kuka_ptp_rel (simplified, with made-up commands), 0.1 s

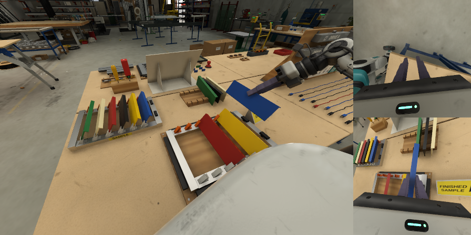R joints 99 115 -85 87 -62 79 -7, 338 -614 190, 58 28 -76, -20 -86 -47, 17. L joints 119 72 -107 113 103 -97 -36, 390 350 167, 0 0 -100, 97 22 0, 29. Torso joints 363. Base. Head -34 43. Camera 138 -47 487, 60 -41 -68, -57 -82 0

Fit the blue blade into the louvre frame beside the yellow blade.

R: PTP_REL {A1 1.94, A2 3.75, A3 -2.61, A4 0.93, A5 1.18, A6 0.73, A7 -2.69}
R: GRIP(0.2)
L: PTP_REL {A1 -0.36, A2 0.09, A3 -0.23, A4 0.17, A5 -0.34, A6 0.47, A7 0.01}
SET_torso({t1 3.5})
